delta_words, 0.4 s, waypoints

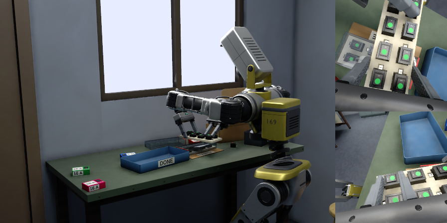R 200 439 1952, -54 58 -61, -75 -1 66, 30. L 111 456 2050, 35 88 -31, -66 0 -75, 83. Base. Camera 557, 0 16 99, 100 3 0

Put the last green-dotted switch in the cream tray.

R down 4 close 6 L up 1 tipaway 0 close 7 B500500500
